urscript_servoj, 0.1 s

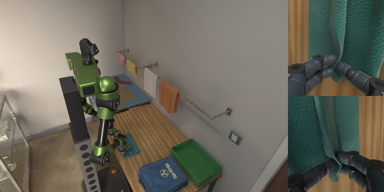R joints -42 -33 105 5 -71 37, 265 -106 41, 61 9 -78, 79 0 62, 0, tips 0 -6 141, 12 7 144, -12 8 143. L joints -48 -35 106 4 -70 44, 246 107 41, 61 -8 -78, -79 0 -62, 0, tips 0 8 141, 12 -8 144, -12 -9 145. Torso joints 773. Base. Camera -160 -1107 1349, 41 73 -54, 88 -48 3
servoj([-0.7371, -0.5784, 1.8361, 0.0820, -1.2383, 0.6524]) # right
rq_move(255) # right
set_thumb([0.000, -0.006, 0.141]) # right
set_index([0.012, 0.007, 0.144]) # right
set_middle([-0.012, 0.008, 0.143]) # right
servoj([-0.8417, -0.6102, 1.8504, 0.0755, -1.2159, 0.7652]) # left
rq_move(255) # left
set_thumb([0.000, 0.008, 0.141]) # left
set_index([0.012, -0.008, 0.144]) # left
set_middle([-0.012, -0.009, 0.145]) # left
set_torso([0.773])
set_base([0.000, 0.000, 0.0000])

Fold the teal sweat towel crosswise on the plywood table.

servoj([-0.7432, -0.5815, 1.8364, 0.0831, -1.2351, 0.6586]) # right
set_thumb([0.000, 0.014, 0.127]) # right
set_index([0.012, -0.011, 0.134]) # right
set_middle([-0.012, -0.011, 0.134]) # right
servoj([-0.8477, -0.6118, 1.8503, 0.0760, -1.2148, 0.7699]) # left
set_thumb([0.000, -0.016, 0.127]) # left
set_index([0.012, 0.012, 0.134]) # left
set_middle([-0.012, 0.012, 0.134]) # left
set_base([0.000, 0.000, 0.0001])
